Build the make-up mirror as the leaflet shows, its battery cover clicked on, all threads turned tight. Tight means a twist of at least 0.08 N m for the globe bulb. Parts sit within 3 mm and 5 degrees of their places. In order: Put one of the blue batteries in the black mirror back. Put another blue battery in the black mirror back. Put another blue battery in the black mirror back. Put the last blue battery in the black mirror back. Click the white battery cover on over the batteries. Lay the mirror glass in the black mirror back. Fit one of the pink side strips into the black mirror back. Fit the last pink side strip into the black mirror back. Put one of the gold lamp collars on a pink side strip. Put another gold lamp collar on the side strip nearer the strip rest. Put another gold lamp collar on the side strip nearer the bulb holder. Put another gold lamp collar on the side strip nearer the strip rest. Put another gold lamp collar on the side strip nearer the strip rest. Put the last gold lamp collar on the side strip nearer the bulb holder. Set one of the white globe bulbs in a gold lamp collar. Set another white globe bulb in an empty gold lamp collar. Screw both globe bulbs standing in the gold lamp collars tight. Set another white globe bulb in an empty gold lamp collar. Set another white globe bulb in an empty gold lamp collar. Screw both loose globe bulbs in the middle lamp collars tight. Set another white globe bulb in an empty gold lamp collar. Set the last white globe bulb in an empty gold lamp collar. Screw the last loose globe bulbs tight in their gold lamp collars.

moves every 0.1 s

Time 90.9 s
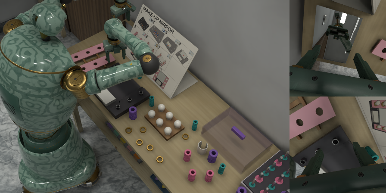C552 R463834572500600499596501529070e504779513 L468834641500600500424500436080e396784639

B507511493
B505508495
B503506497
B502503498
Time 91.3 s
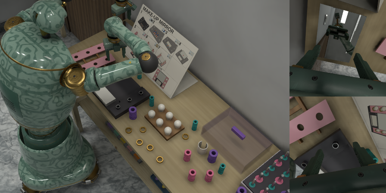C552 R463835575499600499596501528070e502779515 L469834644500600500423500437080e396784643

hold
hold
hold
hold
